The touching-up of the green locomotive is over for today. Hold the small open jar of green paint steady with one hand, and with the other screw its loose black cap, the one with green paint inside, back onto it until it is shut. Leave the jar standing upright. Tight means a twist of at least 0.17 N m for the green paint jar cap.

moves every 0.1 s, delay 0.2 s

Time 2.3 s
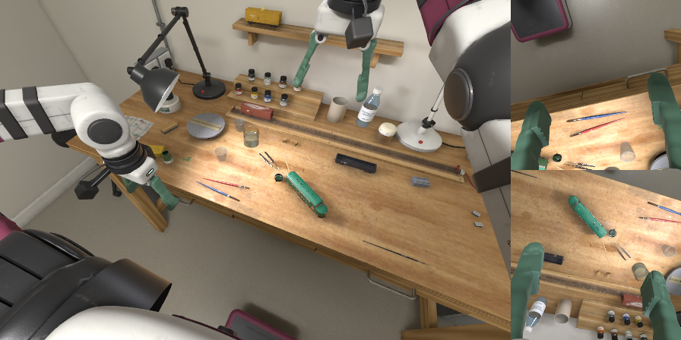C551 R535557343500600500408500539100e550521288 L441609317500600500408500539100e391543289

hold
R500502500e500503500 L500502500e500503500
R500509500e500509500 L500509500e500509500
R500517500e501518501 L500517500e500518500
R500523500e503527502 L501523500e499530500
R500525500e502528502 L501525500e499534500
R501524500e501524501 L500524500e499528500
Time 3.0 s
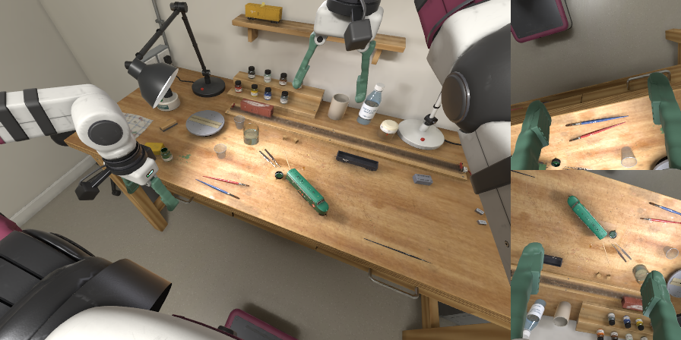C551 R535557343500600500408500539100e550520288 L441610317500600500408500539100e390542289

R501523499e500522500 L500522500e500524500
R500522498e500522500 L500521500e500521500
R500517499e499518499 L500517500e501511500
R500509499e497506497 L500510499e502500500
hold
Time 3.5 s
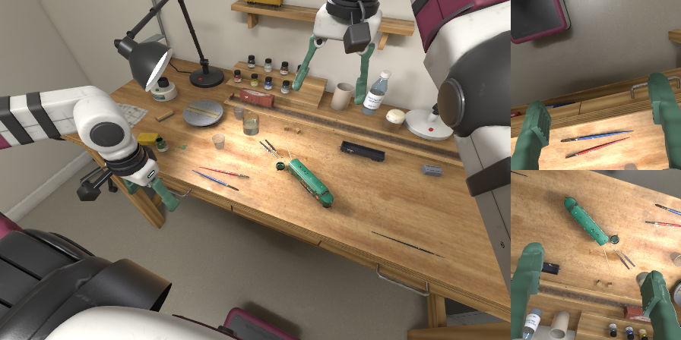C551 R534558343500600500408500539100e551522289 L441611317500600500408500539100e390545289

hold
hold
L500500500
hold
R500502501500501501500 L501500501500499500500
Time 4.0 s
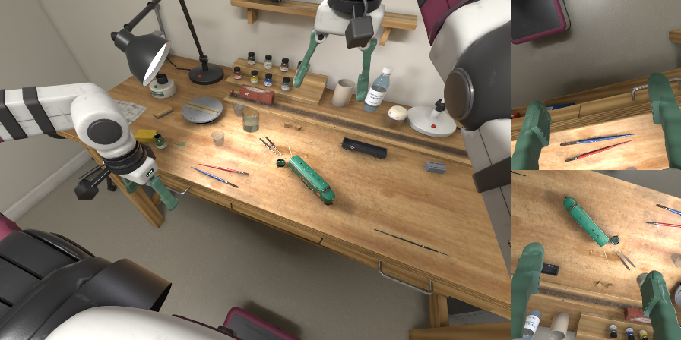C551 R535557343500600500408500539100e550521288 L441609317500600500408500539100e391543289

R500503501500501503500 L502501502500498499500
R500506502499503505500 L505503505501495497500
R500511503499506508500 L509504508501491496500
R499514504499507512500 L513506511501488495500
R499517506498508515500 L517507515501485494500
